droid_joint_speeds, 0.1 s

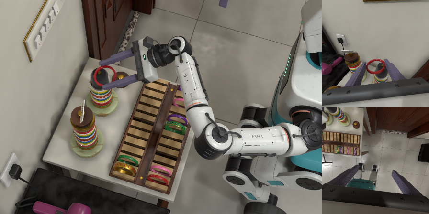R joints 150 12 -116 59 145 -113 45, 408 -109 397, 0 0 -100, 0 -100 0, 128. L joints 111 33 -99 91 47 -85 -87, 686 250 245, 79 38 -49, 49 -86 13, 70. Torso joints 216. Base. Camera 337 941 1531, 10 -45 -89, -94 -33 6

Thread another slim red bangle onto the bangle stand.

[0.00, 0.00, 0.00, 0.00, 0.00, 0.00, 0.00, 0.00, -0.12, -0.16, -0.21, -0.10, -0.44, 0.27, -0.13, 0.52, 0.000, 0.000, 0.000, 0.00]
